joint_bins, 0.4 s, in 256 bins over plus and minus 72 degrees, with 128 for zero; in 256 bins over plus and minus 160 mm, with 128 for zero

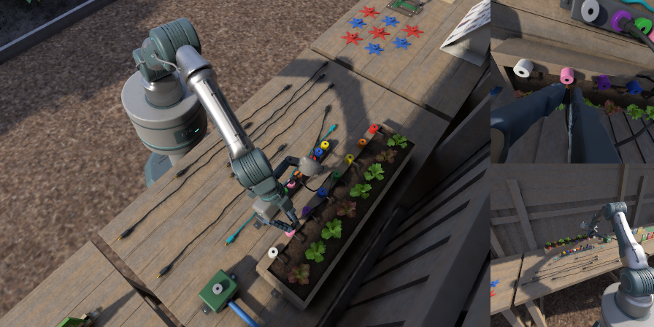R joints 10 42 71 23 42 -28, 807 -71 142, 49 18 -85, -10 98 15, 14. Torso joints 66. Base. Camera 944 -373 987, -38 34 -86, 68 73 -1

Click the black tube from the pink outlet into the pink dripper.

128 127 133 132 123 123 26 128 128 128 128
